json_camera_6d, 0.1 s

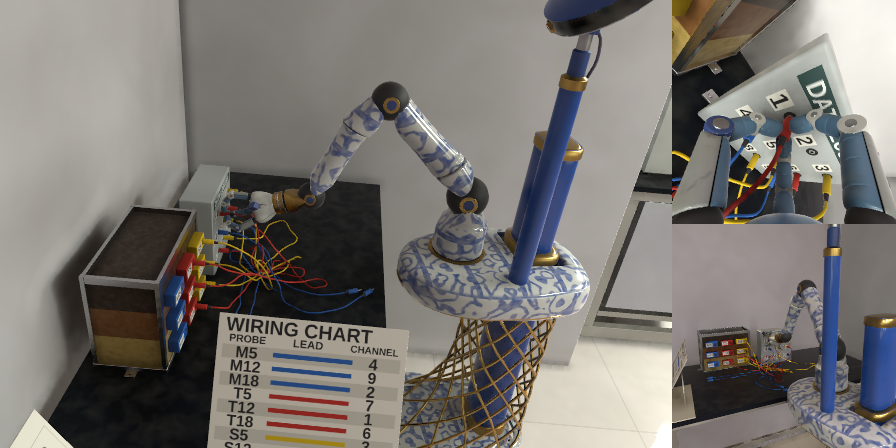R -308 -24 1631, -97 21 16, -10 -86 50, 9, tips 0 -11 131, 14 7 132, -10 6 131. Base. Camera 990, 7 -86 -50
{"arm": {"position": [-0.308, -0.024, 1.631], "rotation": [-0.242, -0.468, -0.850, -0.100, -0.859, 0.502], "gripper": 0.009, "thumb": [0.000, -0.011, 0.131], "index": [0.014, 0.007, 0.132], "middle": [-0.010, 0.006, 0.131]}, "base": [0.000, 0.000, 0.000]}

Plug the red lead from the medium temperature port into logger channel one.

{"arm": {"position": [-0.314, -0.023, 1.632], "rotation": [-0.248, -0.468, -0.849, -0.104, -0.858, 0.503], "gripper": 0.000, "thumb": [0.000, 0.002, 0.121], "index": [-0.009, -0.005, 0.112], "middle": [0.009, -0.004, 0.114]}, "base": [0.000, 0.000, 0.000]}
